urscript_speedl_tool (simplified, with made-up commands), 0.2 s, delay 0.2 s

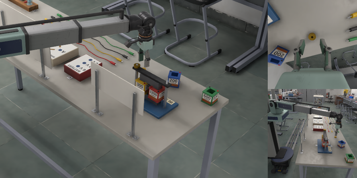R 94 1201 1868, 0 100 0, -46 0 89, 48. Base. Camera 1260, 2 59 81, 100 -4 0

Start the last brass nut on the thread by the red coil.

speedl(in_tool([0.002, -0.002, 0.080, 0.00, 0.00, 0.00]), a=5)
rq_move(126)
set_base([0.000, 0.000, 0.00])
